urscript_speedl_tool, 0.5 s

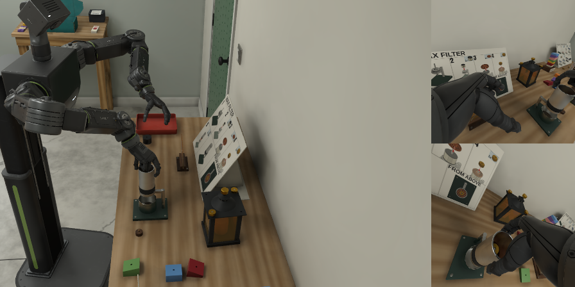R -185 901 1143, -3 100 1, 95 3 -32, 65, tips 12 0 104, 20 78 105, 5 78 105, -8 34 51, -18 33 46. L -183 844 1393, -6 70 -71, -100 0 8, 72, tips 13 3 105, 18 -81 106, 3 -82 106, -11 -82 102, -24 -82 89. Base. Camera 1096, 4 56 83, 100 -7 0

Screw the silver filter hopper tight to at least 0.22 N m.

speedl(in_tool([-0.002, -0.001, 0.001, 0.02, -0.01, -1.88]), a=5) # right
rq_move(50) # right
set_thumb([-0.001, 0.002, 0.000]) # right
set_index([0.000, 0.000, 0.000]) # right
set_middle([0.002, 0.000, 0.000]) # right
set_ring([0.000, 0.003, 0.005]) # right
set_little([0.000, 0.000, 0.005]) # right
speedl(in_tool([0.000, 0.000, 0.000, 0.00, 0.00, 0.00]), a=5) # left
rq_move(26) # left
set_thumb([0.000, 0.000, 0.000]) # left
set_index([0.000, 0.000, 0.000]) # left
set_middle([0.000, 0.000, 0.000]) # left
set_ring([0.000, 0.000, 0.000]) # left
set_little([0.000, 0.000, 0.000]) # left
set_base([0.000, 0.000, 0.000])
